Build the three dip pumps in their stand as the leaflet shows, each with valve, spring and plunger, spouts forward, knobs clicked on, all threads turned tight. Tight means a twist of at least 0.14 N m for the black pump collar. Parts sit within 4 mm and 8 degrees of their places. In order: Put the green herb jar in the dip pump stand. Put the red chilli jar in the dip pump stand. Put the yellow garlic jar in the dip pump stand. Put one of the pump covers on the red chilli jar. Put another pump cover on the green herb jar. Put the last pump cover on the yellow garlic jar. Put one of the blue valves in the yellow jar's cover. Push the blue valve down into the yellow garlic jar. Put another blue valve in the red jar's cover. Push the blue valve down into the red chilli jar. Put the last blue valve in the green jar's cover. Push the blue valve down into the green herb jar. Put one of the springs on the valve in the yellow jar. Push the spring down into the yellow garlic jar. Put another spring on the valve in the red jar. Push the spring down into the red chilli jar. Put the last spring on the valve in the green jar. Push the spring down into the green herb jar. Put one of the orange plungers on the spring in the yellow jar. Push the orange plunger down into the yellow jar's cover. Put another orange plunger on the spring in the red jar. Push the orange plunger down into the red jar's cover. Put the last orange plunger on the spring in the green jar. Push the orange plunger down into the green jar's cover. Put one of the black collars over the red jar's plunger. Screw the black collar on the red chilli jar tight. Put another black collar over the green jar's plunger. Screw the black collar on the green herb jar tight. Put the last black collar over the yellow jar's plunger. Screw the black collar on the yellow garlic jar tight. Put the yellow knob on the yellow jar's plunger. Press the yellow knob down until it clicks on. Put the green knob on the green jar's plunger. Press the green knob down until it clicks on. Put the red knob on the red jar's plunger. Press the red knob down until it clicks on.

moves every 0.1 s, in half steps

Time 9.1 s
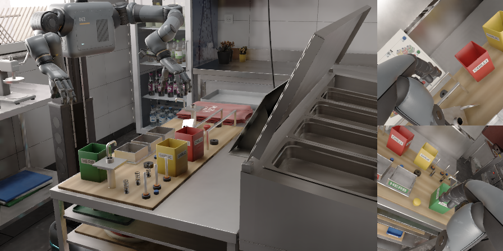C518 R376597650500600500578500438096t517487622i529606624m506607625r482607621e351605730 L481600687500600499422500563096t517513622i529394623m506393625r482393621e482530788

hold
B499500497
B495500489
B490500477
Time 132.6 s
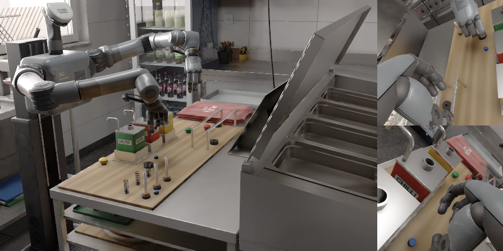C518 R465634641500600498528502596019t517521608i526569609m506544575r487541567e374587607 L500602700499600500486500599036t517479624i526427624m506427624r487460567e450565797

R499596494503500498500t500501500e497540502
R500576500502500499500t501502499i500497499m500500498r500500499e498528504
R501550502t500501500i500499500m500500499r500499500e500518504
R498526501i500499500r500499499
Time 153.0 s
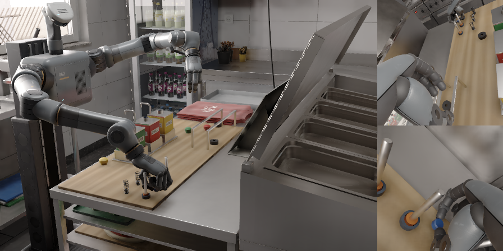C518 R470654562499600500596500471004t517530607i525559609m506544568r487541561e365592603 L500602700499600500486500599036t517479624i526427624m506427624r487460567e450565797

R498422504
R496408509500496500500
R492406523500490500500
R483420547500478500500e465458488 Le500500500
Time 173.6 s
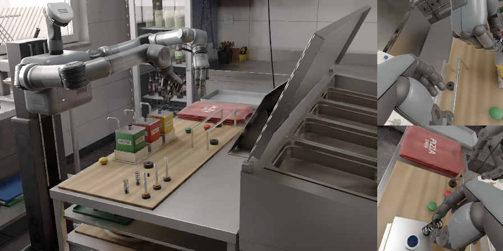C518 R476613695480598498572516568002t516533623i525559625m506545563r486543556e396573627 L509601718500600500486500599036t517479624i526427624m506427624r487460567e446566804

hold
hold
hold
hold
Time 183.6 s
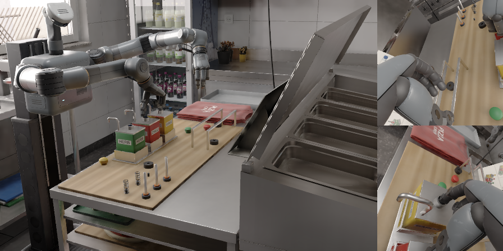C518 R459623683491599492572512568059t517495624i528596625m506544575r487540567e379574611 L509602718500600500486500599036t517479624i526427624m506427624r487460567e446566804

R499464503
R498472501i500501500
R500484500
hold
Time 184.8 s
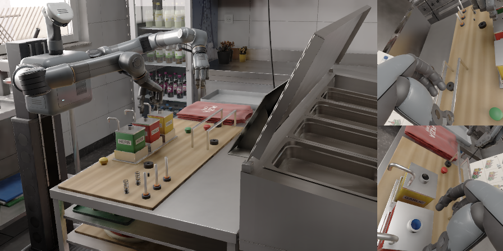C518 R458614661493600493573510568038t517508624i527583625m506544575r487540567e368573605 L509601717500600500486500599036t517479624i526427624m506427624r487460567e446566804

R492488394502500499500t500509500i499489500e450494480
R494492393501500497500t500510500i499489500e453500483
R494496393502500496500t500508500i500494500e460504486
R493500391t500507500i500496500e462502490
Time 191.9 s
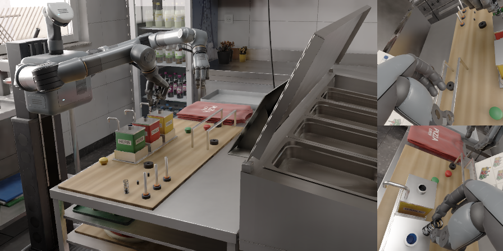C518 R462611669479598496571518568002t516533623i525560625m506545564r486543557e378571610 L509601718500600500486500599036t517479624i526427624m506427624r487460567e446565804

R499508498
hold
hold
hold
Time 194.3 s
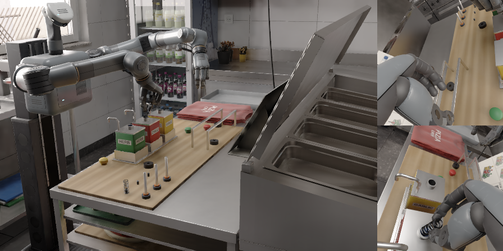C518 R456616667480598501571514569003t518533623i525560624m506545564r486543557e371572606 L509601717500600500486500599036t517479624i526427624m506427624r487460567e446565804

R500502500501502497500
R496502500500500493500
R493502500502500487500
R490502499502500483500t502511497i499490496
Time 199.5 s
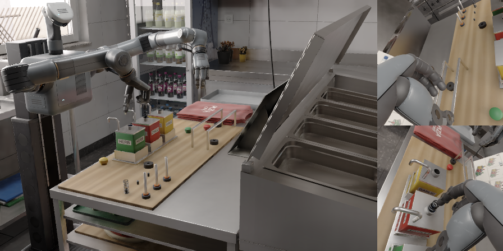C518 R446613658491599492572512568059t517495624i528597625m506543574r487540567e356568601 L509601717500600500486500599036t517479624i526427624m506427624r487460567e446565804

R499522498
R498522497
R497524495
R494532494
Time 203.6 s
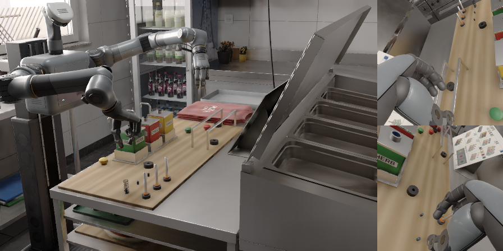C518 R445623581498600498573502569014t517524623i525565624m506544573r487540565e350578599 L509601717500600500486500599036t517479624i526427624m506427624r487460567e446565804

R499570418502502499500e552528510
R498568428501500497500
R498558457i500501500
R498548485
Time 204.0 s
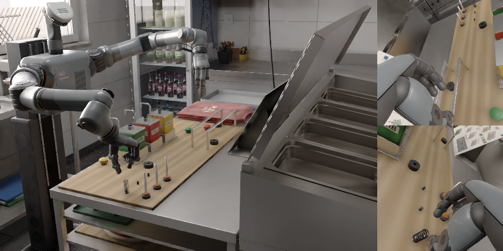C518 R445638566500600500573500569017t517523623i526570625m506544575r487540567e360584601 L509601717500600500486500599036t517479624i526427624m506427624r487460567e446565804

R499524498
R500508500
hold
hold
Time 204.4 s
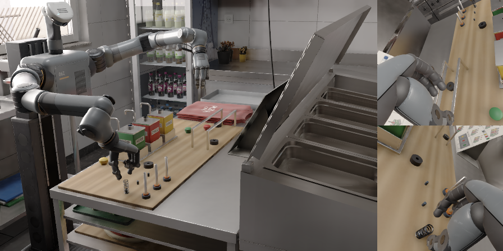C518 R445641566500600499573500569017t517523623i526570625m506544575r487540567e361586601 L509601717500600500486500599036t517479624i526427624m506427624r487460567e446565804

R503510501501502502500
R503524501503502501500
R503532501
R503530501
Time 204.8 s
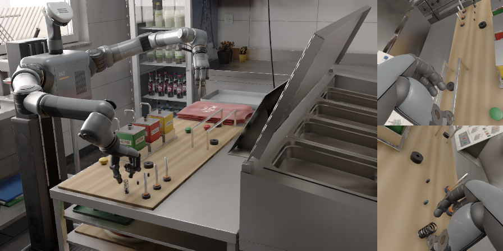C518 R445645566500600501573500568017t517523623i526570625m506544575r487540567e363588602 L509601717500600500486500599036t517479624i526427624m506427624r487460567e446565804

R500524500
R498518501
hold
R500502500
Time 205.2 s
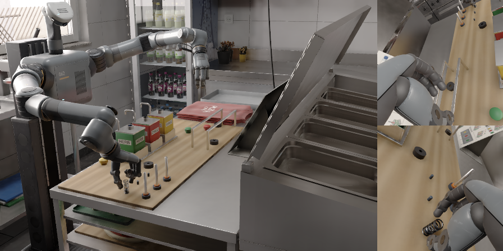C518 R445649566500600501573500568017t517523623i526570625m506544575r487540567e363590602 L509601717500600500486500599036t517479624i526427624m506427624r487460567e446565804

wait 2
Rt500502500i500498500
Rt500504500i500496500
Rt500504500i500496500
Rt500504500i500496500
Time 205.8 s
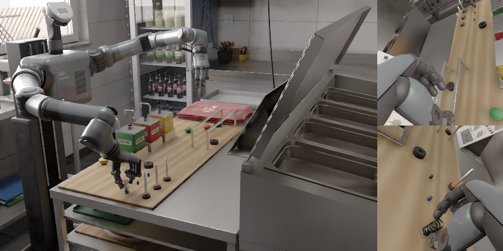C518 R445649566500600501573500568012t517526623i525566625m506544575r487540567e363590602 L509601717500600500486500599036t517479624i526427624m506427624r487460567e446565804

Rt500503500i500496500
Rt500503500i500496500
Rt500503500i500495500
Rt500503500i500495500
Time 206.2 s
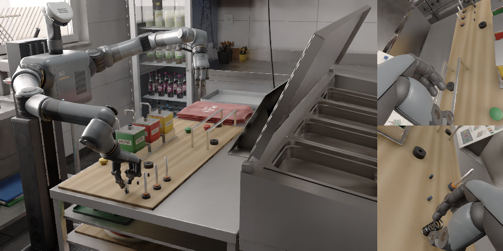C518 R445649566500600500573500568006t517530623i525562625m506544575r487540567e363590602 L509601717500600500486500599036t517479624i526427624m506427624r487460567e446565804

Rt500503500i500495500
Rt500499500i500499500
Rt501504499i500496498m500500499r500500499
Rt501509498i499492497m500500497r500500497
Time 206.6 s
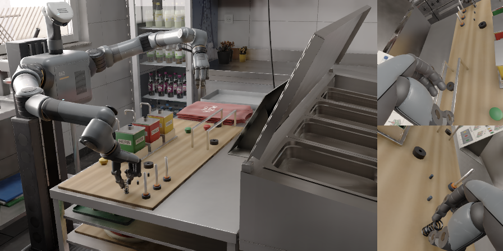C518 R445649566500600500573500568005t517530623i525559625m506544575r487540566e363590602 L509601717500600500486500599036t517479624i526427624m506427624r487460567e446565804

Rt501512497i499490496
Rm500500497r500500497
Rt502511497i499490496m500500497r500500497
Rm500500497r500500497
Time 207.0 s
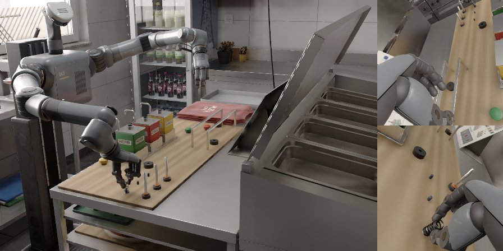C518 R445649566500600500573500568002t515532623i525558624m506544571r487540562e363590602 L509601717500600500486500599036t517479624i526427624m506427624r487460567e446565804

Rm500500497r500500497
R500498500i499490497m500500497r500500497
R500486500
R501470502t504511497m500500497r500501498
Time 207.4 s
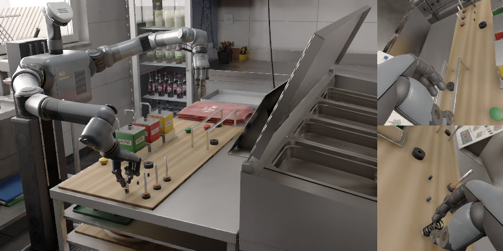C518 R445647566500600500573500568002t515532623i525558625m506544567r487540559e363589602 L509601717500600500486500599036t517479624i526427624m506427624r487460567e446565804

R501454513
R501444530499500503500m500500497r500501498e470468487
R502442556499500505500
R506448582500498507500
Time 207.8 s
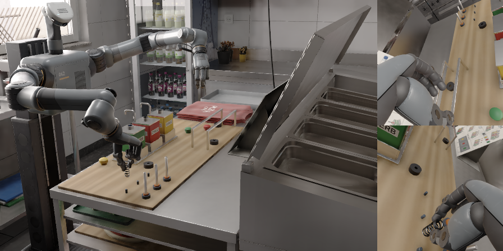C518 R446636575497600499573503568002t516532623i525559625m506544564r487541557e357583600 L509601717500600500486500599036t517479624i526427624m506427624r487460567e446565804

R504454595501498509500m500501499r500502499
R504454595501500509500
R505452594501500509500e481468499
R507452593501500509500
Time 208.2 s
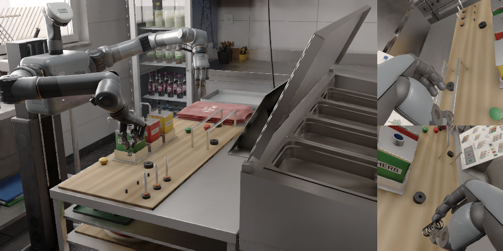C518 R447626595490600499573508568003t516532623i525559625m506545563r486543556e351577599 L509601717500600500486500599036t517479624i526427624m506427624r487460567e446565804

R505456594501500509500
R505458596501498509500
R505460596501498509500
R506460598500500507500
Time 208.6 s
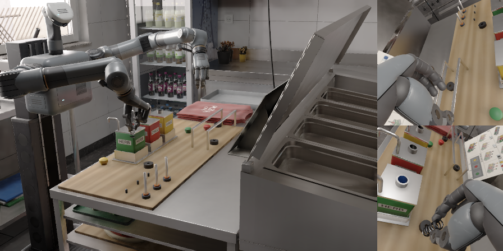C518 R447617616484599498572513568003t516532623i525559625m506545563r486543556e351573599 L509601717500600500486500599036t517479624i526427624m506427624r487460567e446565804

R506464598498500508500
R506466598501498509500e528482509
R505470596501498509500e532478512
R504476588500500507500
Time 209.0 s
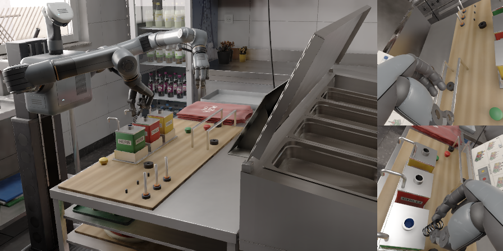C518 R448610637478597497570518569003t516532623i525559625m506545563r486543556e357569601 L509601717500600500486500599036t517479624i526427624m506427624r487460567e446565804

R503502558500500504500
R502522524501500502500
R499522503
R499508498
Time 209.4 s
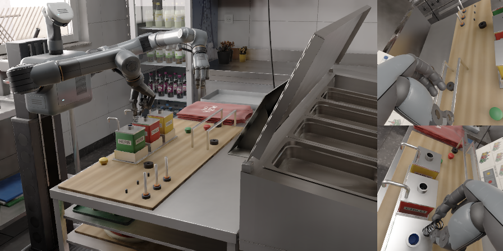C518 R449613642476597497570519569003t516532623i525559625m506545563r486543556e360570602 L509601717500600500486500599036t517479624i526427624m506427624r487460567e446565804

hold
hold
Rt504511497i499489496
hold
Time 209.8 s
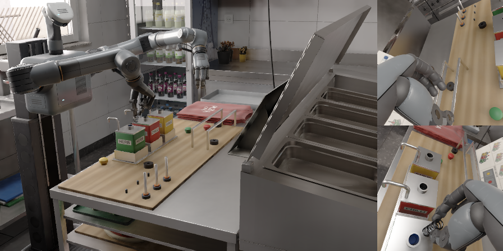C518 R449613643476597497570519569003t516532623i525559625m506545563r486543556e360570602 L509601718500600500486500599036t517479624i526427624m506427624r487460567e446565804

R496500498
R492502498
R490502499502500499500
R490502499
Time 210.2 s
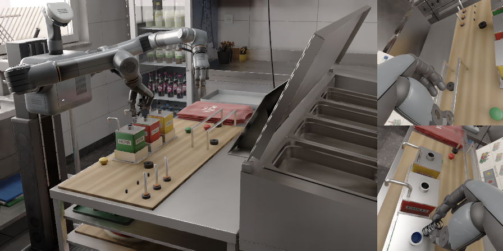C518 R447613642477597498570518569003t517532623i525559625m506545563r486543556e358570601 L509601717500600500486500599036t517479624i526427624m506427624r487460567e446565804

R489502497502502499500
R489502497
R487502498501500497500
R487500498
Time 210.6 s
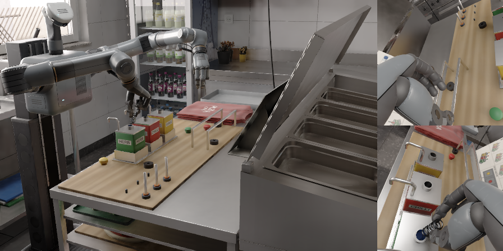C518 R445614642478598499571517568003t517532623i525559625m506545563r486543556e355570601 L509601717500600500486500599036t517479624i526427624m506427624r487460567e446565804

R489500497502500499500
R489502497
R489504497502500499500
R493506500
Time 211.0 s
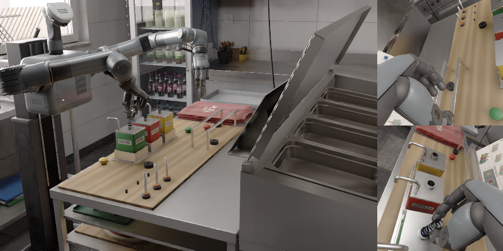C518 R443614641479598500571516568003t517532623i525559625m506545563r486543556e352570600 L509601717500600500486500599036t517479624i526427624m506427624r487460567e446565804

R498508501
R500508500
R503506501
hold
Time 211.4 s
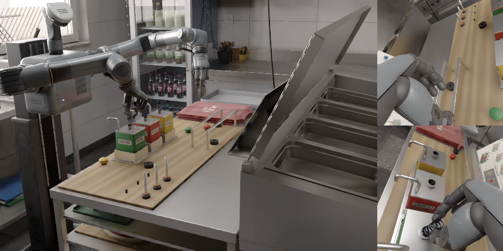C518 R443616641479598500571516569003t517532623i525559625m506545563r486543556e352570600 L509601717500600500486500599036t517479624i526427624m506427624r487460567e446565804

R503502501
R504502500
hold
R500502500500502496500
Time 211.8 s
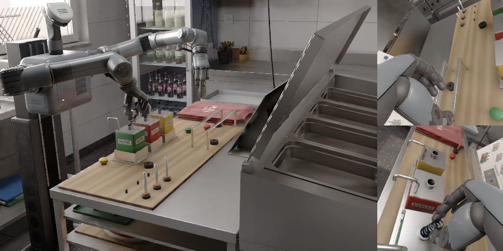C518 R444616641479598500571515569003t517532623i525559625m506545563r486543556e353571600 L509601717500600500486500599036t517479624i526427624m506427624r487460567e446565804

R497502499500502493500
R493502500502500487500
R490502499502500483500
R487502498502500480500
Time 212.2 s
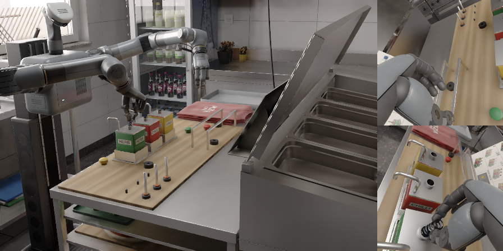C518 R442617641489599501573507568003t517532623i525559625m506545563r486543556e347571599 L509601717500600500486500599036t517479624i526427624m506427624r487460567e446565804

R487504498502500480500
R490506499501500486500
R493508500501500490500
R496510500
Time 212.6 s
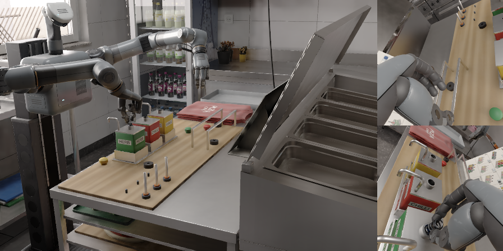C518 R441618641500600502573499568003t517532623i525559625m506545563r486543556e340570598 L509601717500600500486500599036t517479624i526427624m506427624r487460567e446565804

R500508500
R500504500
R500502500
hold
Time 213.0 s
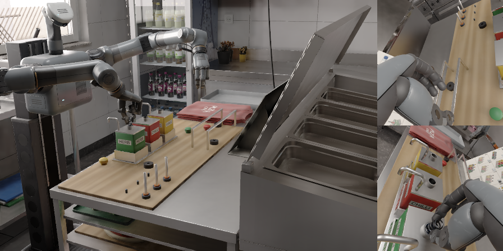C518 R441619641499600502573499568003t517532623i525559625m506545563r486543556e339571598 L509601717500600500486500599036t517479624i526427624m506427624r487460567e446565804

hold
Rt502505499i499495498
Rt501500500i500499500
Rt500499500i500501500
Rt500498500i500502500
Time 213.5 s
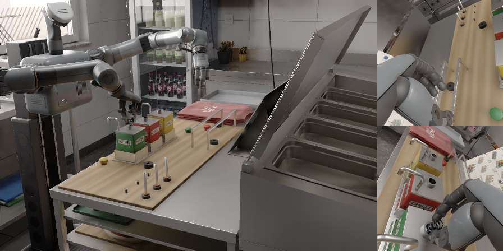C518 R441619641499600502573499568005t517530623i525560625m506545563r486543556e339571598 L509601717500600500486500599036t517479624i526427624m506427624r487460567e446565804

Rt500498500i500502500
Rt500498500i500503500
Rt500492500i501509500m500499504r500498504
Rt500487500i501514500m500500506r500499505
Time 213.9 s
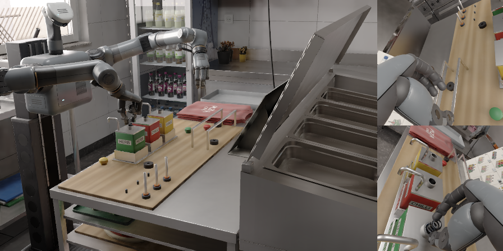C518 R441619641499600502573499568010t517527623i525564625m506545564r486543557e339571598 L509601717500600500486500599036t517479624i526427624m506427624r487460567e446565804

Rt500483500i502518500m500500506r500499505
Rt500481500i502518500m500500506r500499506
Rt500481500i502518500m500500505r500499505
Rt500482500i501517500m500499505r500499504
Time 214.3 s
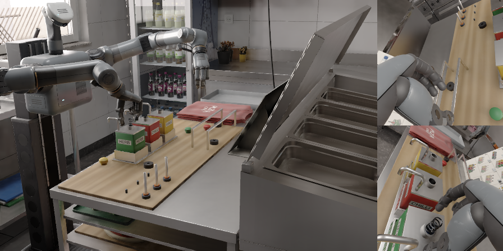C518 R441619641499600502573499568042t517506624i527586625m506544572r487541564e339571598 L509601717500600500486500599036t517479624i526427624m506427624r487460567e446565804

Rt500489500r500499502
hold
Rr500500501
hold
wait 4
